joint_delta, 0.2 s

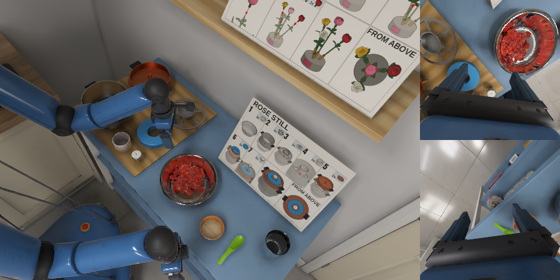R joints 19 -1 112 0 -102 -1, 436 -339 99, 15 -5 -99, 32 95 0, 94. L joints -19 25 93 0 -110 169, 569 52 183, 14 -5 -99, -49 -87 -3, 94. Torso joints 754. Base. Camera 388 -522 1050, 28 47 -83, 90 -42 6

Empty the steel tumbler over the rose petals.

R502502496501501499500 L499502496499501501500 B500500500
